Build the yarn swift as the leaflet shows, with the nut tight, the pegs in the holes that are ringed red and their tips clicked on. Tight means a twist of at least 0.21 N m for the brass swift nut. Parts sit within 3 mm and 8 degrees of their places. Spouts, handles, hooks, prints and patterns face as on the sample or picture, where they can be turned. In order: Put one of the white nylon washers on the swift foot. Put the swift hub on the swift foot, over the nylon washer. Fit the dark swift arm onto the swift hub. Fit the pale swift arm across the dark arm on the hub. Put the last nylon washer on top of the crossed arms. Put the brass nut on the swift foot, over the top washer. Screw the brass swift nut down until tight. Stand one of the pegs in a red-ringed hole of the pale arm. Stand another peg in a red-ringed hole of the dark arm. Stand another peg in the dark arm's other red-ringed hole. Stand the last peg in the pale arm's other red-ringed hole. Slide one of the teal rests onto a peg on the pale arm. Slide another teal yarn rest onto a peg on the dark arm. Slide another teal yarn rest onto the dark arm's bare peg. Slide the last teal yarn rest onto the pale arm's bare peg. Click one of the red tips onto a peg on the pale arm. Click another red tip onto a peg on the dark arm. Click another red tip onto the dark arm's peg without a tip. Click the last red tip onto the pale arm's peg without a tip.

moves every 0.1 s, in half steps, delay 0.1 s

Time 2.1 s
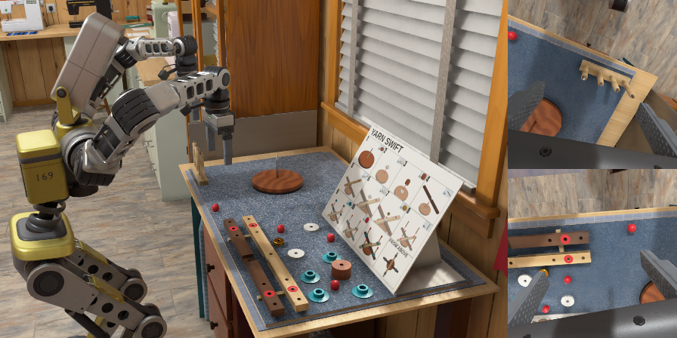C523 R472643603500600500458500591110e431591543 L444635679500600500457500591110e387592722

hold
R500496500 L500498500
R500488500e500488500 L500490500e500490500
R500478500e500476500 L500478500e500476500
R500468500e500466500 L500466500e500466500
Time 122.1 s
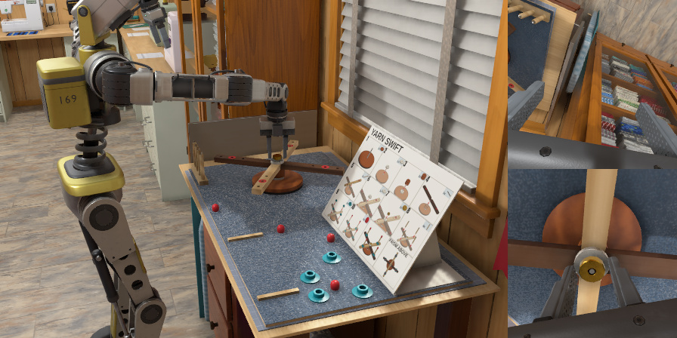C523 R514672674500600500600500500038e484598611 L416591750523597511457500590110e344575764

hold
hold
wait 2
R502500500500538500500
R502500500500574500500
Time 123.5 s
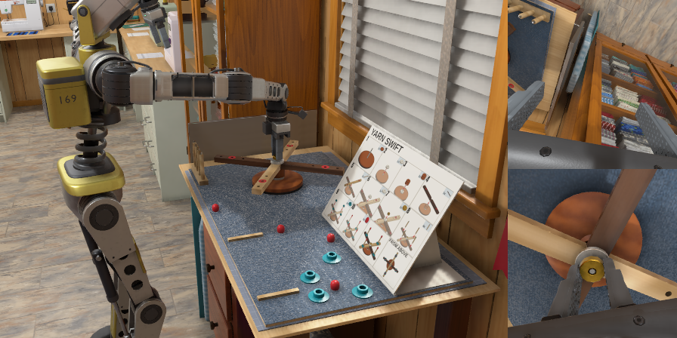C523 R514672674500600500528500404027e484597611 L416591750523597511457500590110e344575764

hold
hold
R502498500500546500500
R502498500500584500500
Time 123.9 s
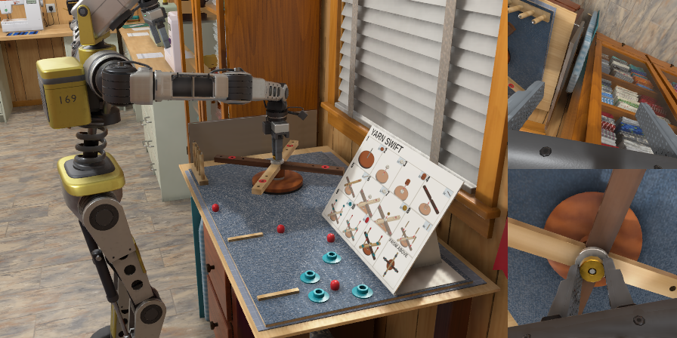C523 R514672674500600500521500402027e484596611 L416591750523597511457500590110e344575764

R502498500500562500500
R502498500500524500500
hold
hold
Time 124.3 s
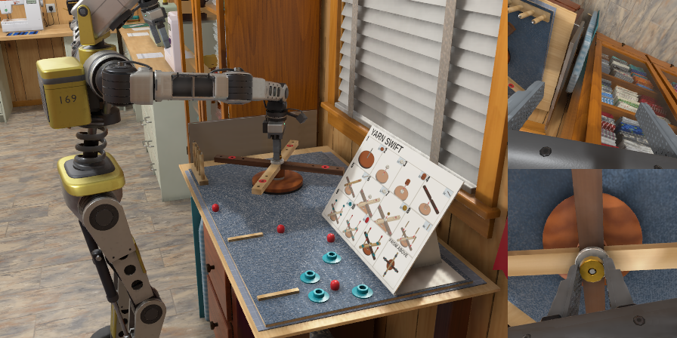C523 R514672674500600500484500401027e485596611 L416591750523597511457500590110e344575764

R502498500500544500500
R502498500500582500500
R502498500500562500500
hold
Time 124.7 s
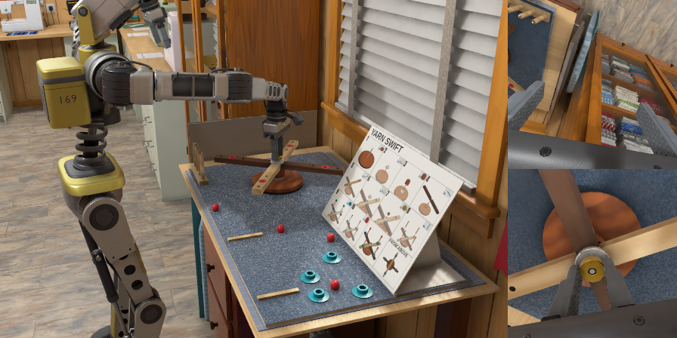C523 R514672674500600500451500413027e485596611 L416591750523597511457500590110e344575764

R502498500500504500500
hold
R502498500500508500500
R502498500500544500500
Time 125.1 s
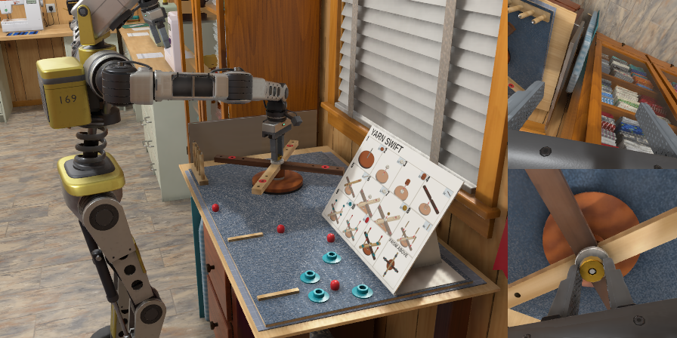C523 R514672674500600500447500415027e485596611 L416591750523597511457500590110e344575764

R502498500500576500500
R502498500500558500500
hold
hold
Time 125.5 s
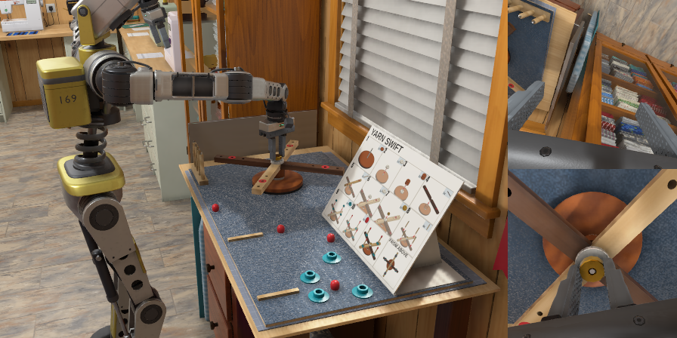C523 R514672674500600500419500441027e485596611 L416591750523597511457500590110e344575764

hold
R502498500500546500500
R502498500500582500500
R502498500500562500500
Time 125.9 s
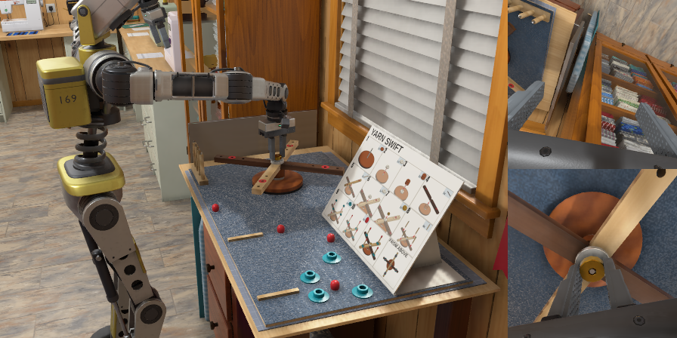C523 R514672674500600500408500460027e485596611 L416591750523597511457500590110e344575764

R502498500500524500500
hold
hold
R502498500500500500511
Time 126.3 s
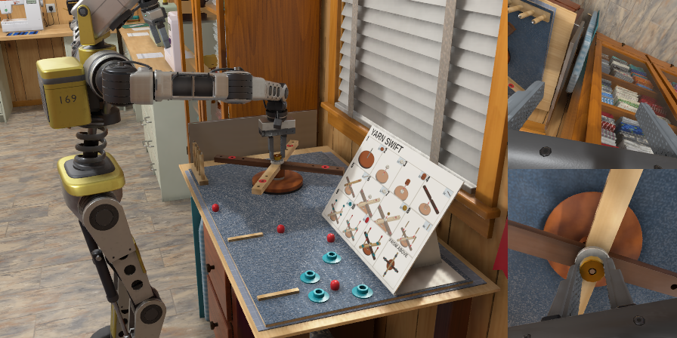C523 R514672674500600500403500478027e485596611 L416591750523597511457500590110e344575764

hold
hold
hold
R498500500500492500500
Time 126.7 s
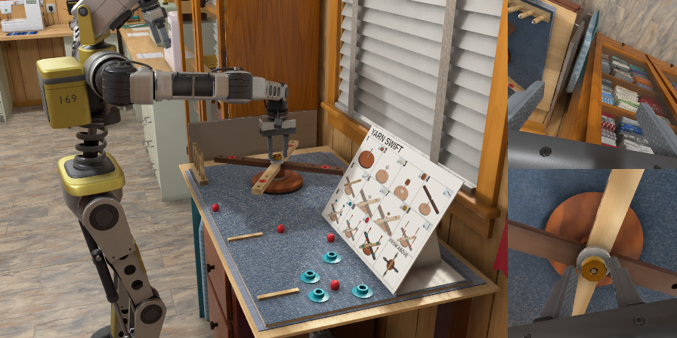C523 R514672674500600500403500478038e485596611 L416591750523597511457500590110e344575764

R498500500500456500500
R500500500500418500500e500496502
R500502500500400500500
R500500500500396500500
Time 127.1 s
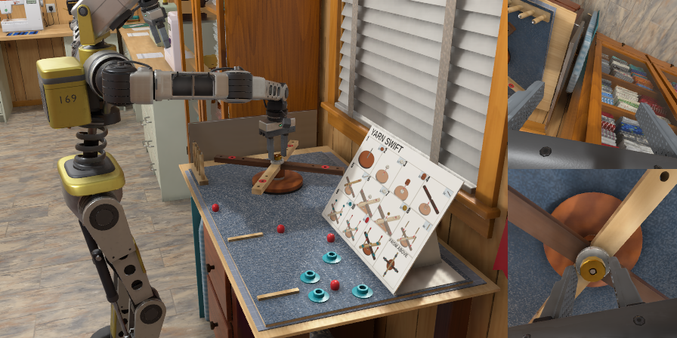C523 R514672674500600500420500441038e485596611 L416591750523597511457500591110e344575764

R500500500500394500500
R500500500500394500500
R500500500500394500500
R500500500500402500500
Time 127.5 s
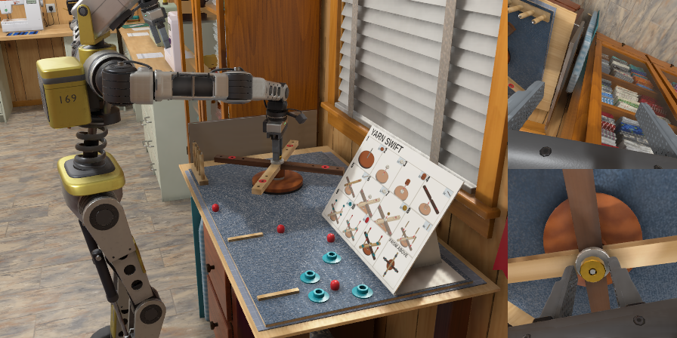C523 R514672674500600500485500401038e484596611 L416592750523597511457500590110e344575764

R500500500500438498500
hold
hold
R500500500500500500462
